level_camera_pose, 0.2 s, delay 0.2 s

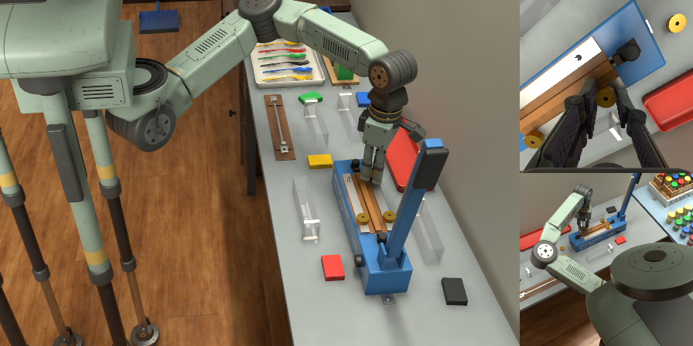R 252 818 952, 0 100 0, 48 0 88, 23. Base. Camera 921, 0 66 76, 100 -1 0
R563704488500600500548500588023 B500500500

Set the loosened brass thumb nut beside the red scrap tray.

R563704488500600500454500589014
